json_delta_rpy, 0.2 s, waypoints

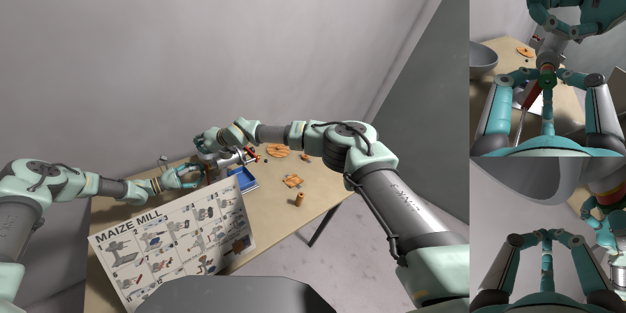R 680 153 1051, 48 69 -54, -83 56 -1, 0, tips 0 -8 146, 6 4 147, -7 3 147. L 617 150 969, 50 -86 0, -45 -26 86, 31, tips 0 24 146, 20 -12 145, -20 -12 145. Base. Camera 113 3 1469, 76 1 -65, 1 -100 0

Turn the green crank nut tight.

{"right": {"position": {"x": 0.1, "y": 0.1, "z": 0.1}, "thumb": {"thumb_x": 0.0, "thumb_y": 3.9, "thumb_z": -2.0}, "index": {"index_x": -4.7, "index_y": -2.4, "index_z": -2.5}, "middle": {"middle_x": 4.6, "middle_y": -2.6, "middle_z": -2.8}}, "left": {"position": {"x": -0.5, "y": -0.4, "z": -1.0}, "rotation": {"roll": 9.5, "pitch": -15.9, "yaw": -1.3}, "grip": 0.11, "thumb": {"thumb_x": 0.0, "thumb_y": -3.2, "thumb_z": 0.2}, "index": {"index_x": -3.1, "index_y": 2.3, "index_z": 0.3}, "middle": {"middle_x": 3.0, "middle_y": 1.7, "middle_z": 0.3}}, "base": {"forward": 0.0, "left": -0.1, "turn_left": 0.0}}
